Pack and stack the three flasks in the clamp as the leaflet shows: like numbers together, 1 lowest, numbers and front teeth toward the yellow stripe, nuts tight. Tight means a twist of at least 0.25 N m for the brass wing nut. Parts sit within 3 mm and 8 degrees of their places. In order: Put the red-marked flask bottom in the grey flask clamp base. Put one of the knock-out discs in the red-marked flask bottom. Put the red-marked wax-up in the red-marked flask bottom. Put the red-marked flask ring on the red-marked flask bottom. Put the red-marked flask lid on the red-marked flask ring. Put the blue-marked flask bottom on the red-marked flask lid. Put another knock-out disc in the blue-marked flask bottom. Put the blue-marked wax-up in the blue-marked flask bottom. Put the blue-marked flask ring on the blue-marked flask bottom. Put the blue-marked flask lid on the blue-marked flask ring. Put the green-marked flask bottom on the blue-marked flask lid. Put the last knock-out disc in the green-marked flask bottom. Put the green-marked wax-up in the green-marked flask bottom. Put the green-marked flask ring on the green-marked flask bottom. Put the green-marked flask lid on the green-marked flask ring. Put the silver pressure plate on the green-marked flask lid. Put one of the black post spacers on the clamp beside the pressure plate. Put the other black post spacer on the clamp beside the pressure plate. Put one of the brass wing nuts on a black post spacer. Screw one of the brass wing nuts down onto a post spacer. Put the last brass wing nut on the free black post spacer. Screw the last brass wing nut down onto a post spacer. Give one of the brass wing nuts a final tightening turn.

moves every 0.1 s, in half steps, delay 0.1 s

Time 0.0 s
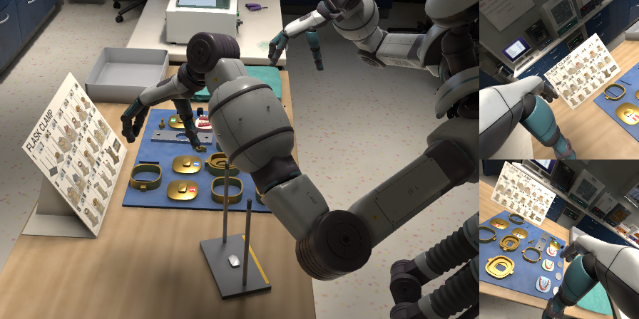C533 R553686676500600500402500518119t521486652i530630654m506630655e631700748 L466674539500600500598500482119t522514652i530370654m506370654e553683462

hold
B497502504
B489509513
B479517526
B469524537
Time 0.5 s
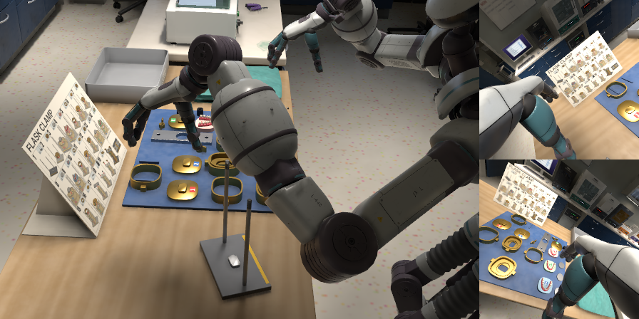C533 R552687672501600500401501516119t521486652i530630654m506630655e630699746 L469675534501600499599499484119t522514652i530370654m506370654e555683459

B462529545
B460530547
B463528544
B470523536
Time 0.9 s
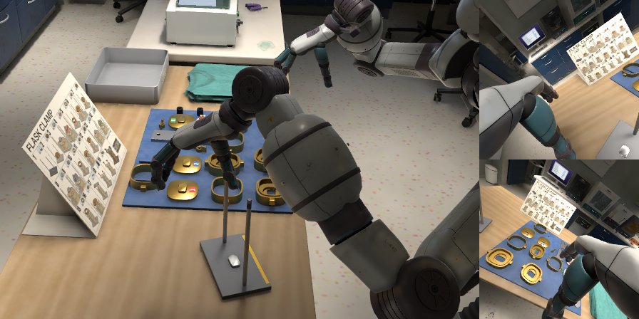C533 R556686640500600501400500503119t521486652i530630654m506630655e623700726 L491674493500600500600500497119t522514652i530370654m506370654e583683433

B480516525
B491507512
hold
hold
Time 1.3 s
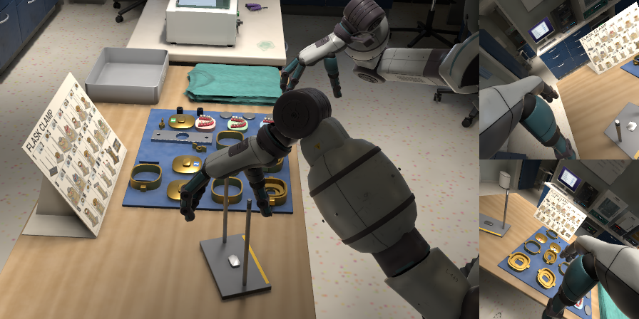C533 R559686627500600501400500497119t521486652i530630654m506630655e620699714 L504674475500600500600500503119t522514652i530370654m506370654e603684418

hold
hold
hold
hold
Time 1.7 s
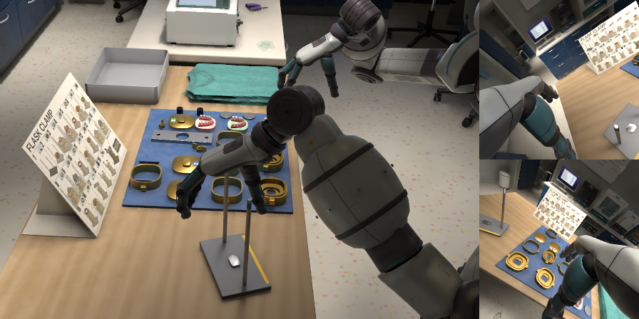C533 R559686628500600500400500497119t521486652i530630654m506630655e620700714 L503674476500600500600500503119t522514652i530370654m506370654e603683419

hold
hold
hold
hold
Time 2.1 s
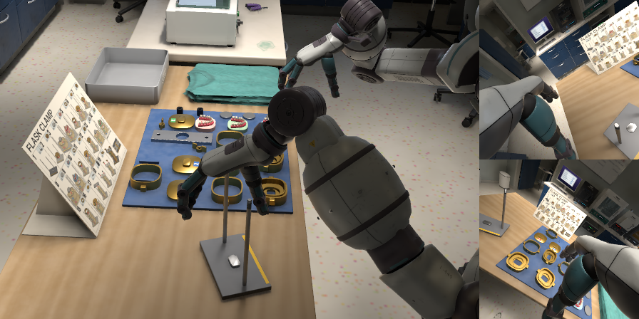C533 R558687628500600500400500497119t521486652i530630654m506630655e620700714 L502674476500600500600500503119t522514652i530370654m506370654e603683419

hold
Ri501500500
Ri502500500m502500500
Ri503500500m503500500
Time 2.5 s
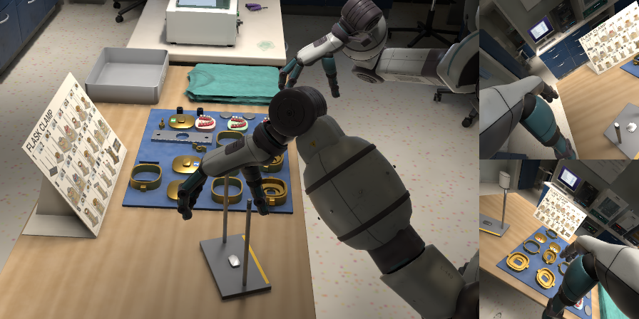C533 R559686628500600500400500497119t521486652i530629654m506630655e620700714 L503674476500600500600500503119t522514652i530370654m506370654e603683419

Ri503501500
hold
Ri501500500
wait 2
Re504488507
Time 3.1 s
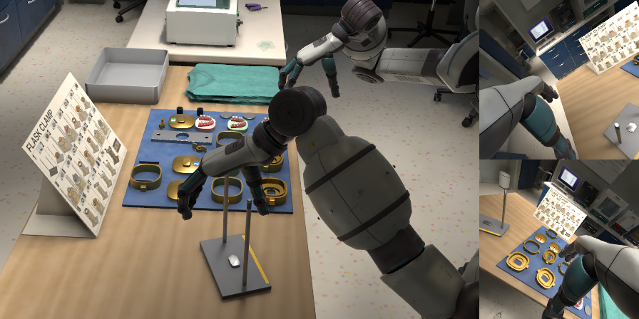C533 R558686628500600500400500497119t521486652i534629654m509630655e620700714 L503674476500600500600500503119t522514652i530370654m506370654e603683419

Re515464523
Re524444532
Re529438535
R500498500e528438531
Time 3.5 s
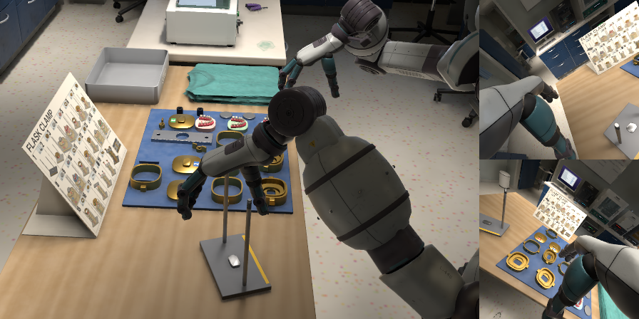C533 R558686628500600501400500497119t521486652i534630654m509630655e622693718 L502674476500600500600500503119t522514652i530370654m506370654e603683419

Re525442526
Re526444525
Re526448524
Re522450518
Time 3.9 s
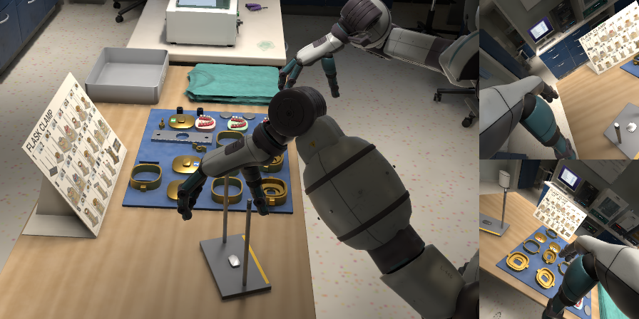C533 R558687627501600501400501497119t521486652i534630654m509630655e627682723 L503674476500600500600500503119t522514652i530370654m506370654e603683419

Re522456518
Re522458516
Re518458511
Re515460508
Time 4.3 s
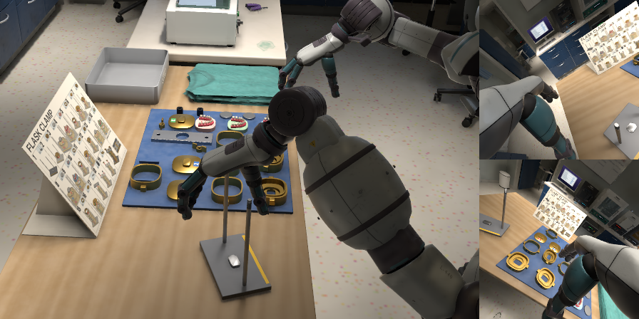C533 R559687628501600501400501497119t521486652i534630654m509630655e631672726 L503674476500600500600500503119t522514652i530370654m506370654e603683419

Re515464508
Re515466508
R500498500e512466505
Re512468505
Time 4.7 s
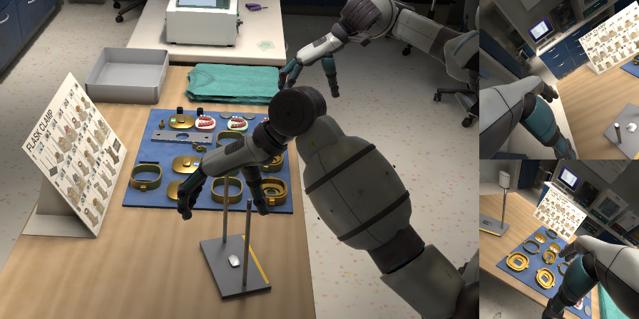C533 R559687628501600501400501497119t521486652i534630654m509630655e634663728 L503674476500600500600500503119t522514652i530370654m506370654e603684419

Re512472505
Re509478503
Re509478503
Re509472502
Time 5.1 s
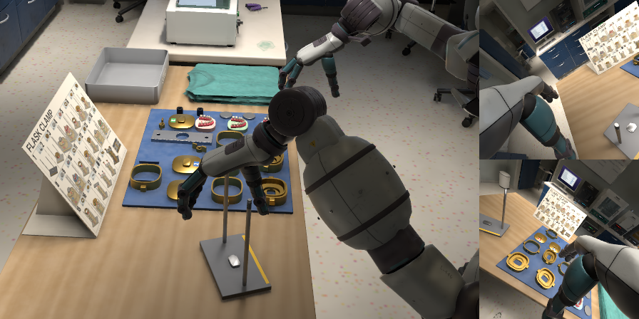C533 R559687628501600500400501497119t521486652i534630654m509630655e635659729 L503674476500600500600500503119t522514652i530370654m506370654e603683419

R500498500501500502500
R500500500e504488501
Re502494499
hold
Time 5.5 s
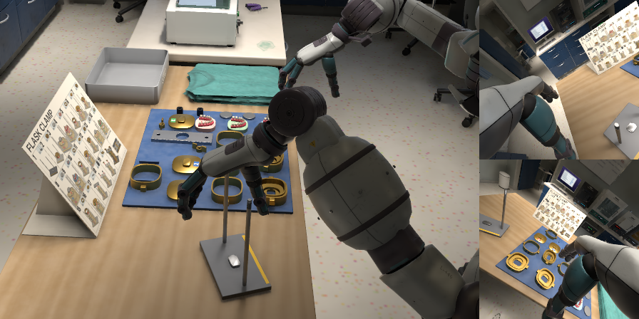C533 R559686628500600501400500497119t521486652i534630654m509630655e637655729 L503674476500600500600500503119t522514652i530370654m506370654e603683419

hold
hold
R498500499500498500500i500498501 L502500499
R487500500500494500500t500503501i500493501m500496500 L507500496
R475506499500486500500t500507501i500490501m500493500 L516500491500498500500
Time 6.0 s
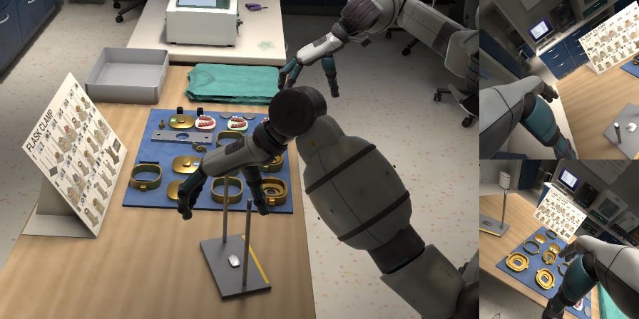C533 R558687628500600501400500496119t521486652i534629654m509630655e637655729 L503674476500600500600500503119t522514652i530370654m506370654e603683419

R458522498500476500500t500510501i500490500m500490500 L538500480500494500500
R443540496500466500500t500506501i500497500m500490500 L561500467500490500500
R434550497498462501500t500505500i500497500m500495500 L579500458500488500500
R432550497498460501500t500501500i500499500m501500500 L590500452502486499500
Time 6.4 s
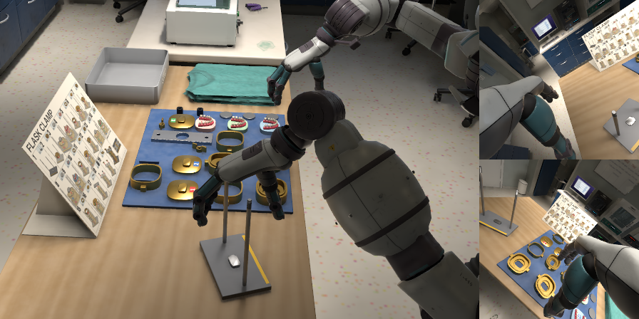C533 R547693627501600501403501474102t522496653i534619655m509618654e635658729 L514674470500600499600500509119t522514652i530370654m506370654e613683411

R430550498498460501500t500508501i500495500m500499500e479510492 L594500451502486499500
R428552497499460502500t499500500i500500499 L596500450501486498500
R428552497499460502500t500503500i500499500m500498500 L593500449499486498500e603464446
R430554498499460502500t500510501i500496501m500494500 L593500449499486498500e614452447
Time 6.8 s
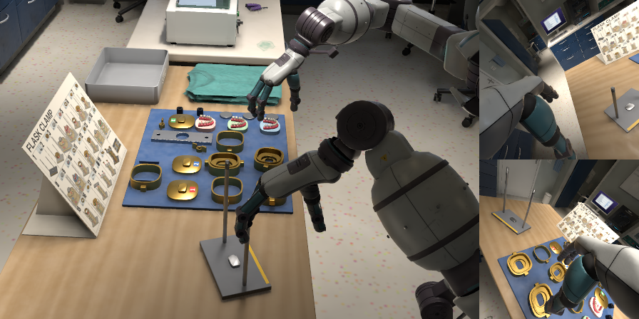C533 R533704626500600500415501448097t521499654i534616654m509618654e629661726 L533674461499600500598501519119t522514652i530370654m506370654e633679400

R434550497498462501500t500498500i500501500m500499500 L592500452501486498500
R437548498500464500500t500498499 L588500453501486498500
R441544497501466502500 L580500455502488499500
R445542498501470502500 L572498462502490499500
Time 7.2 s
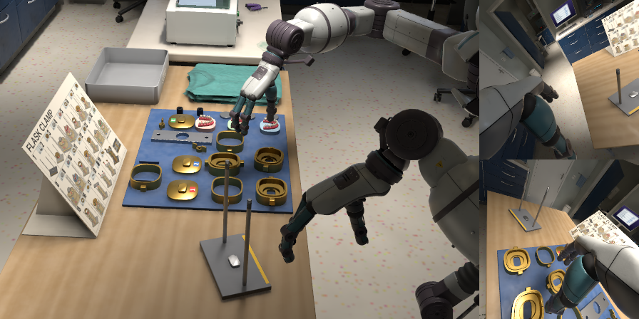C533 R521713626501600500429501430095t521500654i534616655m509616654e622664723 L549674452500600500596501527119t522514652i530370654m506370654e652670393

R449540498498472501500 L569496465502490499500e634376489
R448542499500470500500 L573498464500490500500e635378505
R443544498500468500500 L578498460500488500500e638396515
R444548496500468500500 L575500459502488499500e628418522
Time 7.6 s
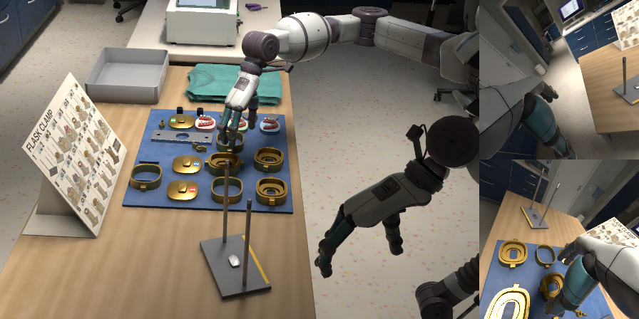C533 R509722625500600500449500414097t521499653i534617654m509616654e609670716 L566674444500600499594501535119t522514652i530370654m506370654e687641391

R446554495501470502500 L568500461502490499500
R461554497501478502500 L548500473502492499500
R480546497 L527500486
R492528502 L511500495
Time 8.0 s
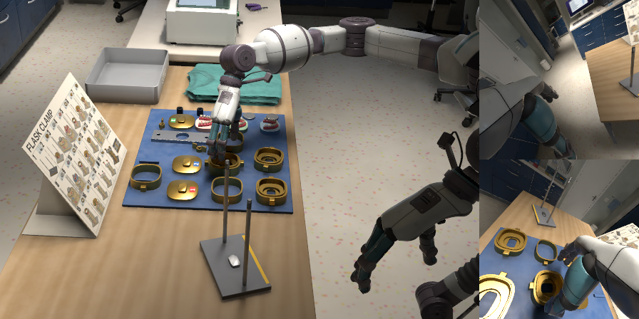C533 R501732624500600500463500407097t521499653i534617654m509616654e602675710 L577674439500600500591500541119t522514652i530370654m506370654e702632395

R498512501 L507500496
Re498492501 L505500496500498500500
hold
L502500499
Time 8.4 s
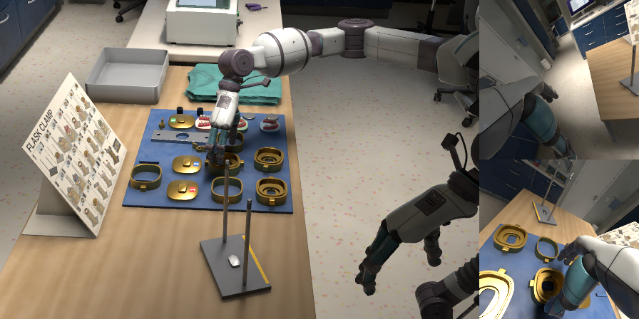C533 R500734624500600500462500407097t521499653i534617654m509616654e602676709 L578674438500600500591500541119t522514652i530370654m506370654e705630396

hold
L500500500
hold
R500500500500498500500
R500502500500496500500
R501502502500492500500
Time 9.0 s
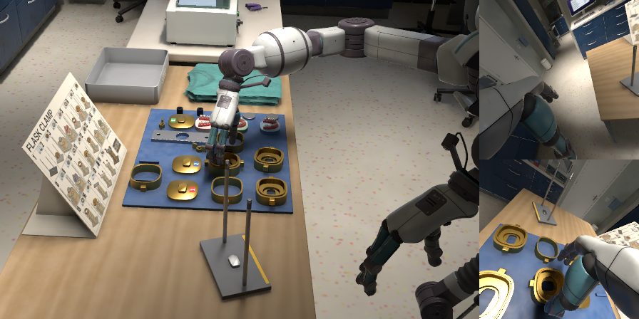C533 R500734624500600500463500407097t521499653i534617654m509616654e602676709 L578674438500600500591500541119t522514652i530370654m506370654e705630397

R501504502500484500500
R501506502500474500500
R501510502500468500500
R501510502500464500500
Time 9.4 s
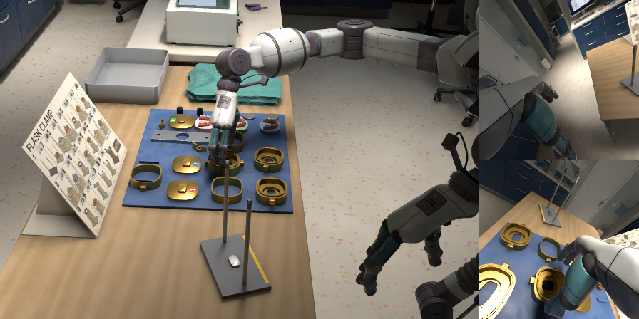C533 R501735625500600500476500403097t521499653i534617654m509616654e599678707 L578674438500600500591500541119t522514652i530370654m506370654e705630397

R501510502502466499500
R501512502501468498500
R501524502501476498500e480506481
R501540502500486500500e490510488
